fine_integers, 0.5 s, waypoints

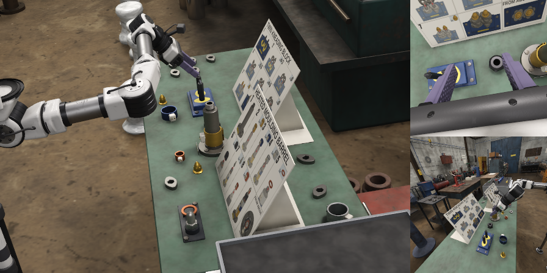R 845 199 215, 63 -14 -76, -22 -98 0, 70. Base. Camera 277 -1623 1166, 26 80 -54, 93 -36 -10
84511,19872,21462,28599,-3210,10505,6960,0,0,0

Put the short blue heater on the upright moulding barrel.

84506,19838,21481,28592,-3234,10491,6960,766,5730,10
